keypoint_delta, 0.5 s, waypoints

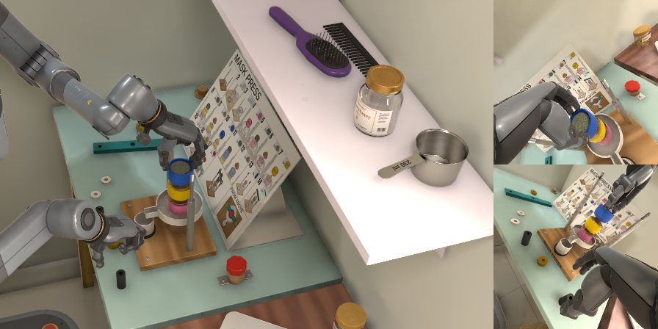R -184 1268 1061, 0 100 0, 72 0 69, 69, tips 16 4 124, 27 89 125, 6 89 125, -13 40 67. L -58 1143 1218, -1 100 1, -94 -1 -33, 46, tips 17 -14 124, 26 -76 125, 6 -76 125, -13 -41 60. Base. Camera 1350, 5 68 73, 100 -8 0

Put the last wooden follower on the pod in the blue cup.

R500500500496500497504500502t500500500i500499500m500500500r500500500 L499498500494501497511500503t500503500i501494500m500495500r500501506 B500500500
